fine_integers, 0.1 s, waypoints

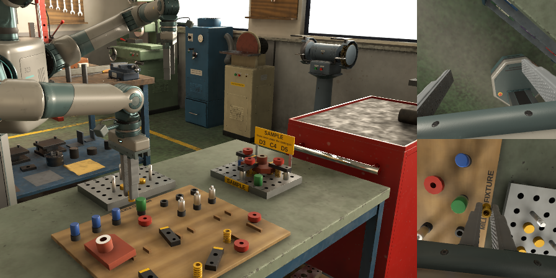R 533 -383 54, 0 0 -100, -71 70 0, 16. L 556 259 273, 0 0 -100, 0 -100 0, 128. Base. Camera 784 -1407 540, -4 95 -31, 100 5 1
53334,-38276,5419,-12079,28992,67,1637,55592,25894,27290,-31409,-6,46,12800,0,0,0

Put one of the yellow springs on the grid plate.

52177,-35607,12033,-12088,29024,94,928,55573,25887,27292,-31416,-8,25,12800,-38,0,-1
